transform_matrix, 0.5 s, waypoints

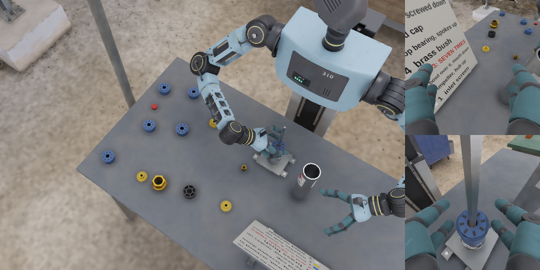R 257 -4 139, -51 70 -50, 80 59 0, 65, tips 19 -41 131, 19 40 131, -19 38 131, -19 -38 131. L 425 254 222, 48 -72 -50, -83 -56 0, 112, tips 19 66 131, 19 -66 131, -19 -66 131, -19 66 131. Base. Camera 923 154 1477, -35 -28 -89, -58 82 -3
right matrix: -0.297 0.804 -0.515 0.257 0.401 0.595 0.697 -0.004 0.866 0.001 -0.499 0.139; gripper: 0.065; thumb: 0.019 -0.041 0.131; index: 0.019 0.040 0.131; middle: -0.019 0.038 0.131; ring: -0.019 -0.038 0.131
left matrix: 0.281 -0.828 0.485 0.425 -0.414 -0.560 -0.718 0.254 0.866 0.001 -0.500 0.222; gripper: 0.112; thumb: 0.019 0.066 0.131; index: 0.019 -0.066 0.131; middle: -0.019 -0.066 0.131; ring: -0.019 0.066 0.131
base: 0.000 0.000 0.000

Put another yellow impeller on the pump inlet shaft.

right matrix: -0.298 0.804 -0.514 0.271 0.408 0.594 0.693 -0.021 0.863 -0.003 -0.506 0.143; index: 0.019 0.041 0.131; middle: -0.019 0.041 0.131; ring: -0.019 -0.041 0.131
left matrix: 0.281 -0.828 0.485 0.425 -0.414 -0.560 -0.717 0.254 0.866 0.001 -0.500 0.222
